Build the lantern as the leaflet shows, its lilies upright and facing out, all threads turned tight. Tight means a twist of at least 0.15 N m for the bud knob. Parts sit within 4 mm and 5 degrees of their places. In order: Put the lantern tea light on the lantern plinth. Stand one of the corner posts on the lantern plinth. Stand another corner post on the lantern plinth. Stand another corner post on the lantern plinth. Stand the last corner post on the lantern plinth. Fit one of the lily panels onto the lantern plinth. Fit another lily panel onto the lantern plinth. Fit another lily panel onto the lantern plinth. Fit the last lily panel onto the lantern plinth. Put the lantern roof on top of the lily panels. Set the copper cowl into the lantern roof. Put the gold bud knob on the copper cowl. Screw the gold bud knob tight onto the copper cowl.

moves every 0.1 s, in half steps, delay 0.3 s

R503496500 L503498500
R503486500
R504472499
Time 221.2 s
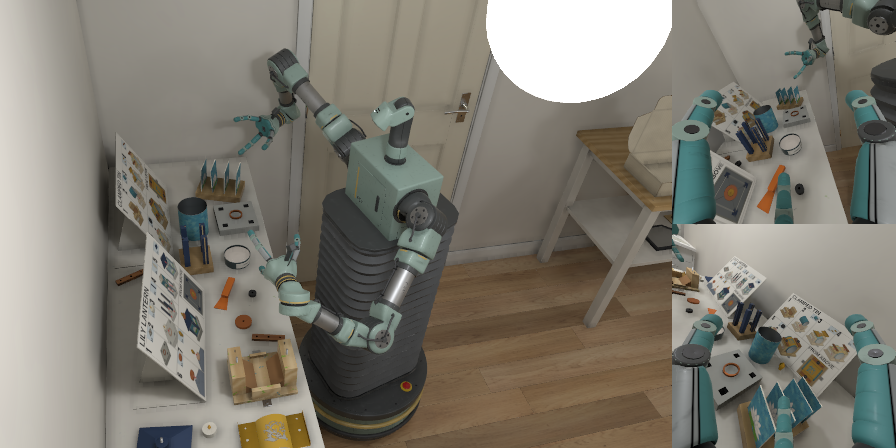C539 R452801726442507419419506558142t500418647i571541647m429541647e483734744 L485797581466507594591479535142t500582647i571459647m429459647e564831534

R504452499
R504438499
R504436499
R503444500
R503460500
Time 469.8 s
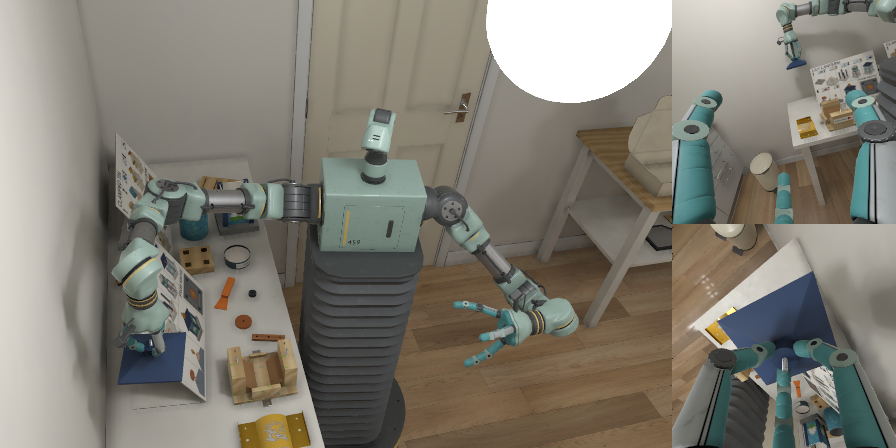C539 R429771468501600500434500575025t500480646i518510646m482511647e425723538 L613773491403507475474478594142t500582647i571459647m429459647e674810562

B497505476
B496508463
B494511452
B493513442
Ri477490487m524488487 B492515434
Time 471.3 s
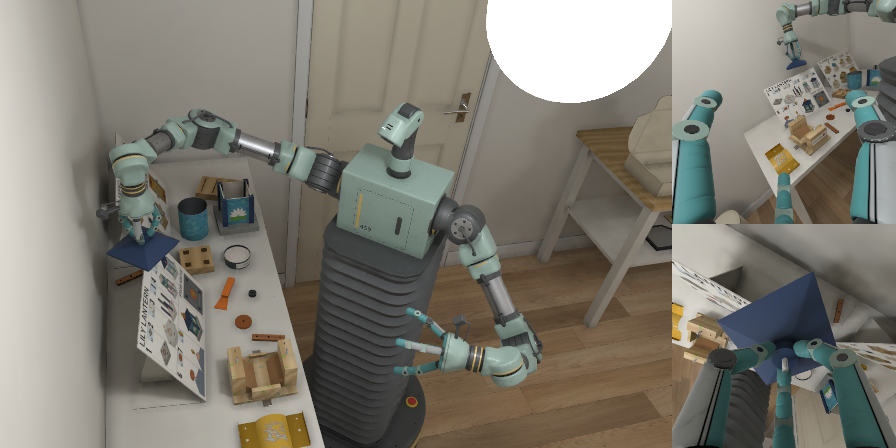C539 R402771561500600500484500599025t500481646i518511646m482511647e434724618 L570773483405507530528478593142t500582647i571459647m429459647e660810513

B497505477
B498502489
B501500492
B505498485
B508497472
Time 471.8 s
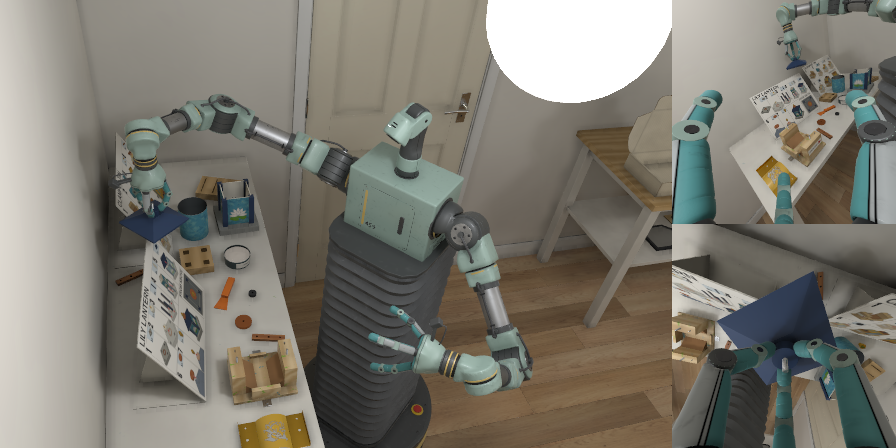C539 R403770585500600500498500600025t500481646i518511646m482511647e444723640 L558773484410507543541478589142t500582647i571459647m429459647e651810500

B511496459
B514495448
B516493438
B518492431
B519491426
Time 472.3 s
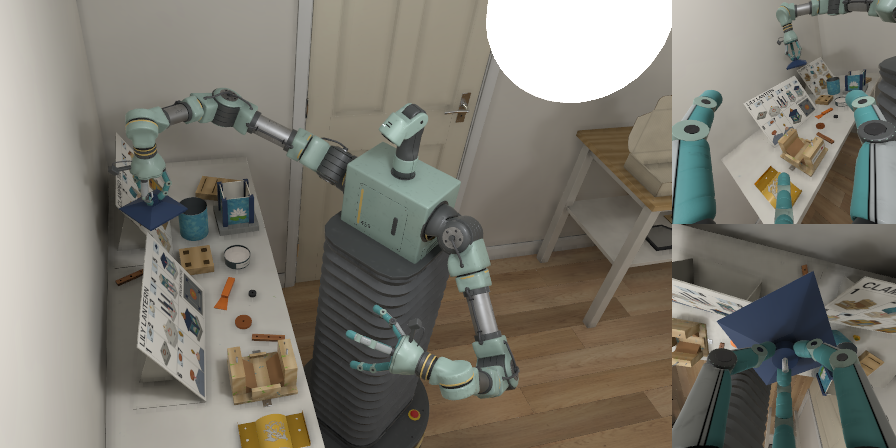C539 R399770599500600500507500600025t500481646i518511646m482511647e445723649 L544773485415507551549478584142t500582647i571459647m429459647e640810493

B520491422
B520491421
B520491422
B519492426
B518493431
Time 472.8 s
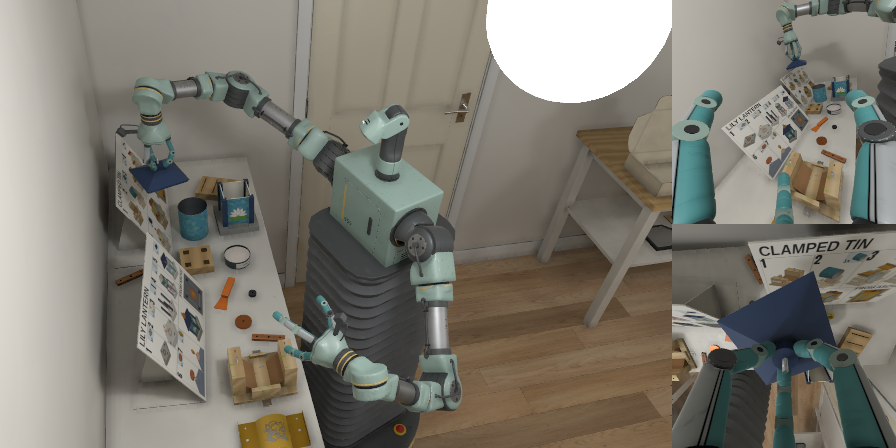C539 R394771643500600500534500594025t500481646i518511646m482511647e452723677 L504773494431507572570478568142t500582647i571459647m429459647e600810477

B516493439
B514494448
B511496459
B507497471
B504498484
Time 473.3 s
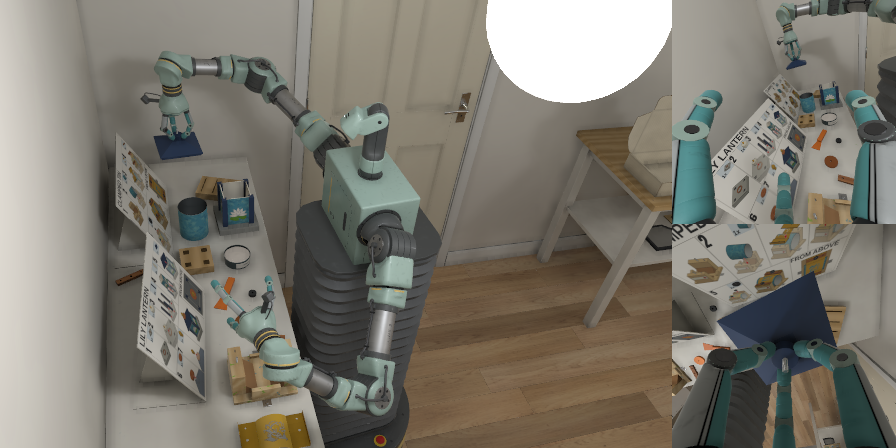C539 R401771684500600500556500583025t500481646i518511646m482511647e467723703 L469773512452507587585478549142t500582647i571459647m429459647e557810471

hold
hold
hold
hold
hold
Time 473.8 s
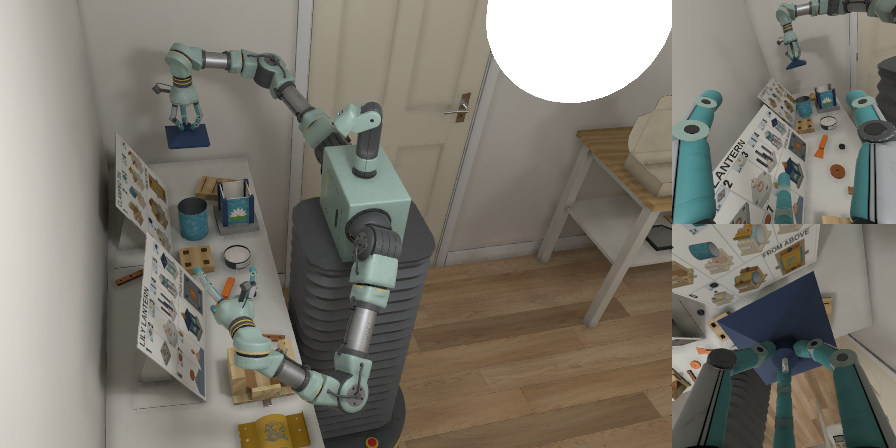C539 R405770695500600500562500578025t500481646i518511646m482511647e473723712 L461773519458507591588478542142t500582647i571459647m429459647e542811471

hold
hold
hold
hold
Ri476490487m524489486
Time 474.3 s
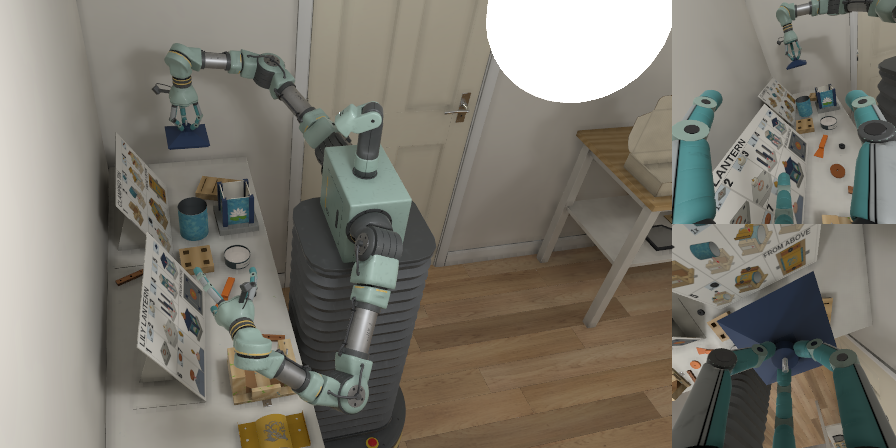C539 R405771695500600500562500578025t500481646i518511646m482511647e473723711 L460773518458507591588478542142t500582647i571459647m429459647e542810472

hold
hold
R524512494501500504500e511524520
R547528488504500510500e534544545
R573548483508500520500
R588558482512498530500
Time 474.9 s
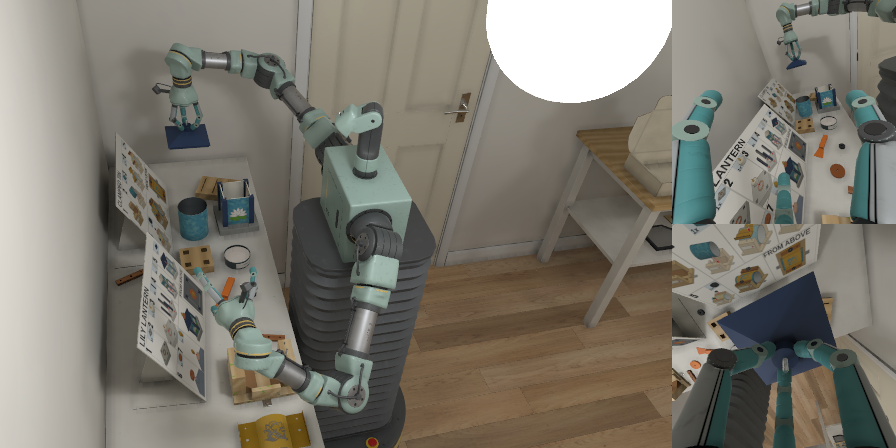C539 R405771695500600500562500578025t500481646i518511646m482511647e473723711 L461773518458507591588478542142t500582647i571459647m429459647e542811472

R600568477513498534500
R611582472511498529500
R621594468505498514500
R623606466496498490500
R615610470488498473500
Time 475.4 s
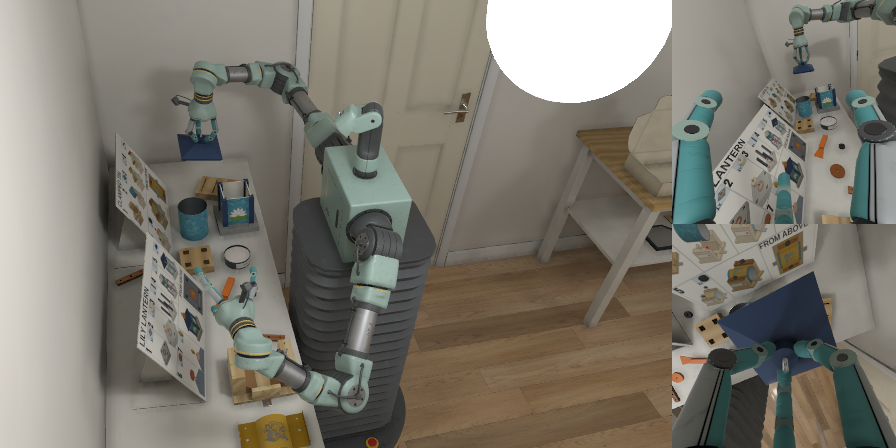C539 R418781692485599506561504579025t500481646i518511646m482511647e484736724 L461773519458507591588478542142t500582647i571459647m429459647e542811471

R601608476484498466500
R581598481485500470500
R557578487492500480500
R537556492
R520534495
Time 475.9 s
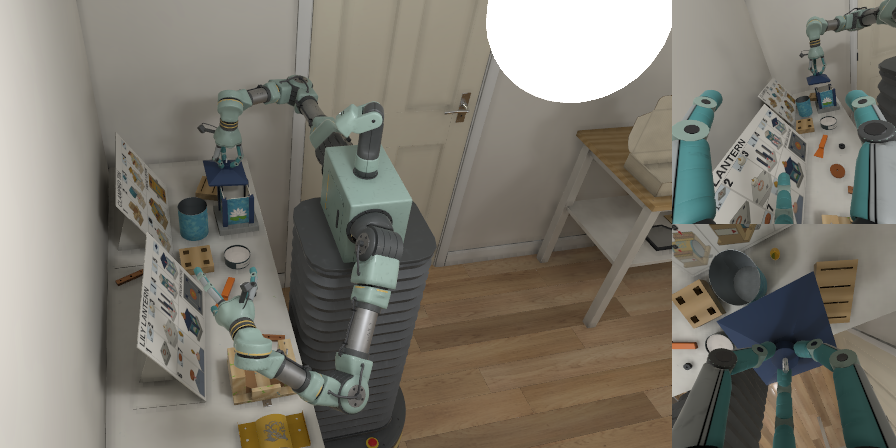C539 R440802687493600503561502579025t500481646i518511646m482511647e496750731 L461773518458507591588478542142t500582647i571459647m429459647e542810471

R511516497499500499500
hold
hold
hold
hold
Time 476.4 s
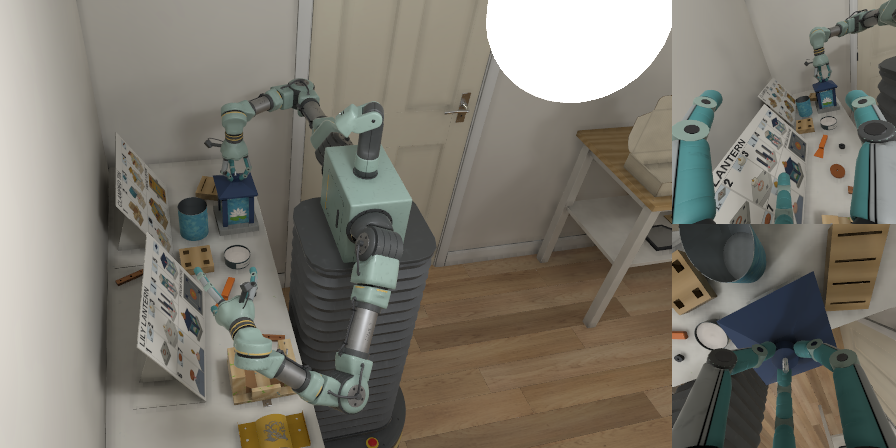C539 R446812685500600500561500579025t500481646i518511646m482511647e499754732 L461773518458507591588478542142t500582647i571459647m429459647e542811471

hold
R501496499
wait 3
R501500499503498497500
R500504500504498496500
R499506499
R500506500503500497500
R501508499
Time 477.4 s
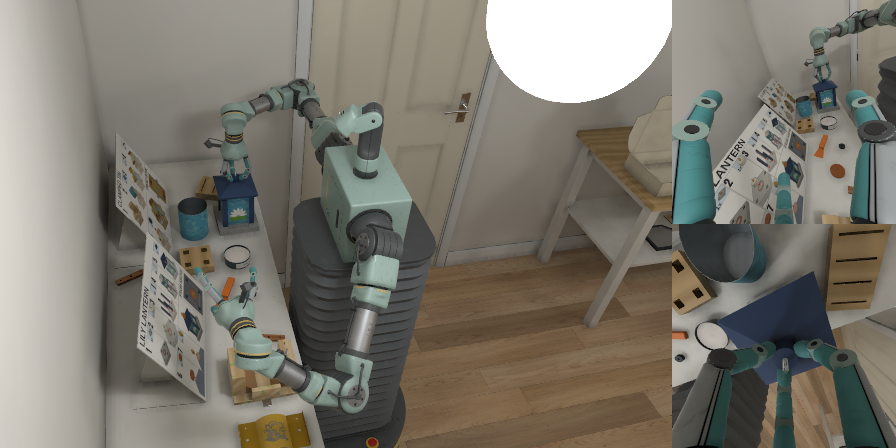C539 R446813685500600500561500579025t500481646i518511646m482511647e499754732 L461773518458507591588478542142t500582647i571459647m429459647e542811471

R503508500
R503510500
R503510500
hold
Rt500514493i476491487m525489486
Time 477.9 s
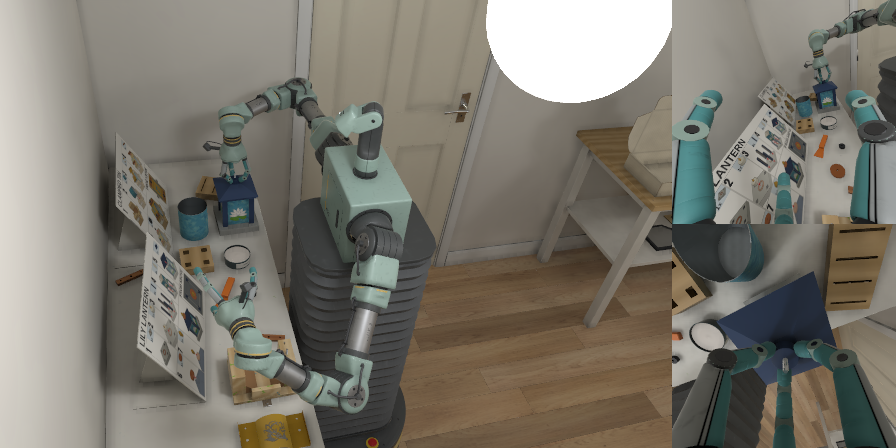C539 R445815685502600502561497580025t500481646i518511646m482511647e497753731 L461773518458507591588478542142t500582647i571459647m429459647e542811471

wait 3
R503498500t500511495i481493491m519491490
Rt500504499i493497498m507497498
Rt500499500i501500500m499500500
Rt500498500i502501500m499501500
Rt500497500i502502500m498502500
Rt500496500i503502500m497502500
Rt500495500i504502499m496502499
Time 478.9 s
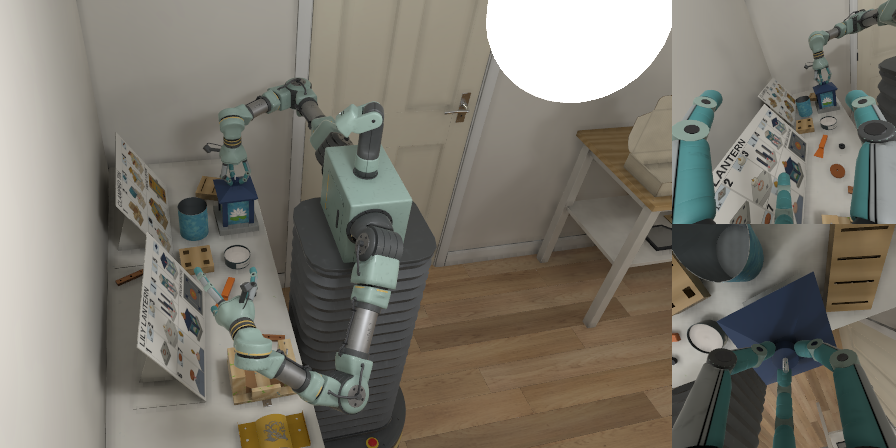C539 R445816685502600502560497580028t500479646i519512647m480512647e497753731 L461773518458507591588478542142t500582647i571459647m429459647e542810471

Rt500496500
Ri502500500
Rt500498500m499500500
hold
hold
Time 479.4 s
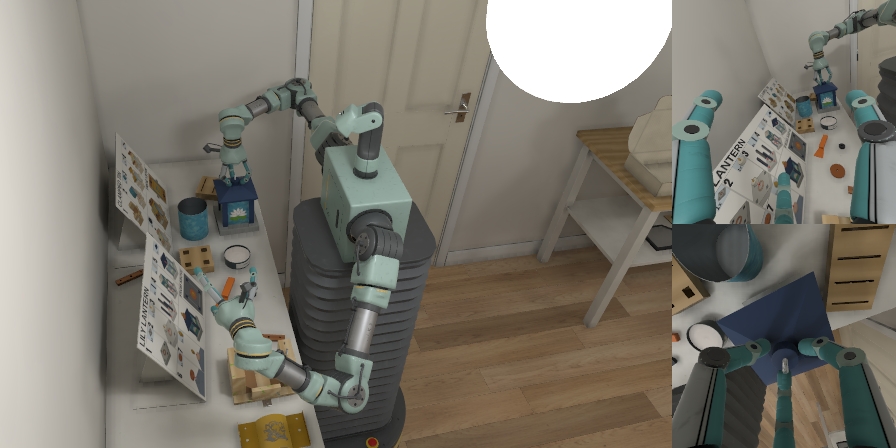C539 R445817685502600502561497580039t500473646i524514646m476515646e497753731 L461773518458507591588478542142t500582647i571459647m429459647e542811472

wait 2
R502494496 L504498496
R496476484500500503500 L510498482500494500500
R490456466498500507500t500495500i504503500m496502500 L519498462500488500500
R478444427501500524500t500487500i512507500m489506500 L534498434500478500500
R469444389503500538500t500487500m489506500 L546498409500472500500
R464454358504500551500 L554498394500468500500
R464466341503500552500 L555498387500466500500
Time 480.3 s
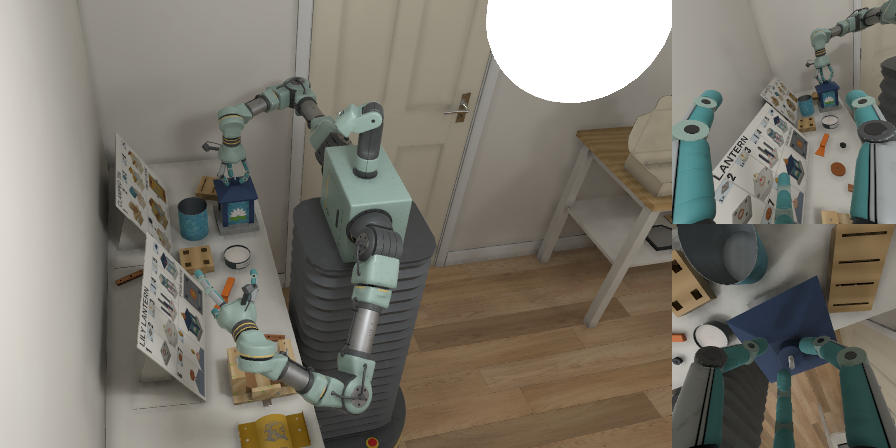C539 R444813683500600501561499580045t500469646i526515647m474515647e496752731 L462773515455507589586478545142t500582647i571459647m429459647e544810471

R468480329495500541500 L551498394500466500500e578498498
R475490325488500525500 L543498406500470500500
R483502323483500511500 L536496427500476500500
R495508323480498502500 L525496448500482500500
R507516325480498499500 L518496469
